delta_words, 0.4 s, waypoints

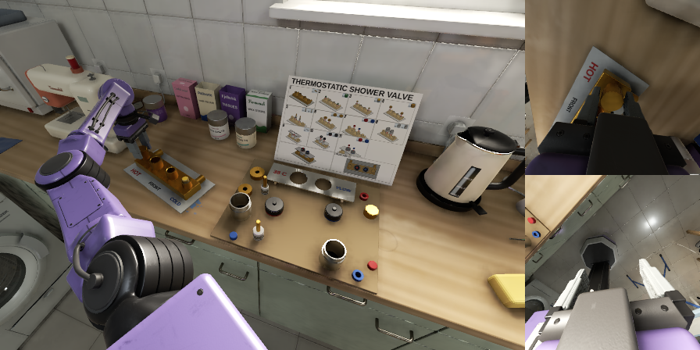R 382 336 -48, 0 100 0, 68 0 -73, 94. L -426 534 642, 0 100 0, 23 0 97, 44. Base. Head 47 46. Camera 604, 0 72 70, 100 0 0

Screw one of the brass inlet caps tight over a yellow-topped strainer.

R right 0 L near 1 ccw 18 B500500500
